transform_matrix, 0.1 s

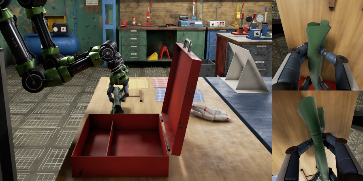R 550 -82 83, -13 0 -99, -99 0 13, 3, tips 0 -10 142, 12 8 145, -12 13 146. L 545 58 86, -13 0 -99, 99 0 -13, 0, tips 0 5 140, 12 -7 144, -12 -11 146. Base. Camera 671 -1552 545, -2 96 -27, 100 2 0
right matrix: 0.000 -0.992 -0.128 0.550 -1.000 0.000 0.000 -0.082 0.000 0.128 -0.992 0.083; gripper: 0.003; thumb: 0.000 -0.010 0.142; index: 0.012 0.008 0.145; middle: -0.012 0.013 0.146
left matrix: 0.005 0.992 -0.125 0.545 1.000 -0.005 0.002 0.058 0.001 -0.125 -0.992 0.086; gripper: 0.000; thumb: 0.000 0.005 0.140; index: 0.012 -0.007 0.144; middle: -0.012 -0.011 0.146
base: 0.000 0.000 0.000

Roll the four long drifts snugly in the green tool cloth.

right matrix: 0.000 -0.995 -0.101 0.561 -1.000 0.000 -0.001 -0.082 0.001 0.101 -0.995 0.070; gripper: 0.000; thumb: 0.000 0.015 0.128; index: 0.012 -0.014 0.133; middle: -0.012 -0.012 0.134
left matrix: 0.005 0.995 -0.098 0.557 1.000 -0.005 0.000 0.057 0.000 -0.098 -0.995 0.073; thumb: 0.000 -0.015 0.129; index: 0.012 0.012 0.134; middle: -0.012 0.013 0.133
